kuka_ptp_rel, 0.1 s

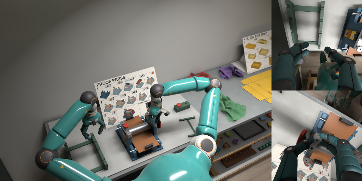R joints 149 80 -93 124 -58 89 140, 385 -174 161, 1 -1 -100, -37 93 -1, 15, tips 0 -16 145, 12 16 146, -12 15 146. L joints 133 70 -67 102 -62 108 -28, 448 168 221, -1 1 -100, -12 -99 -1, 42, tips 0 30 145, 12 -29 147, -12 -29 147. Torso joints 376. Base. Camera -372 443 1177, 65 -42 -63, -54 -84 0

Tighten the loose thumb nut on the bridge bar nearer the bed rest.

R: PTP_REL {A1 1.43, A2 -0.13, A3 -1.74, A4 -0.04, A5 0.35, A6 -0.55, A7 6.20}
R: GRIP(16.1)
R: SET_thumb({thumb_x 0.0, thumb_y -3.3, thumb_z 0.6})
R: SET_index({index_x 0.0, index_y 2.7, index_z 0.6})
R: SET_middle({middle_x 0.0, middle_y 2.6, middle_z 0.5})
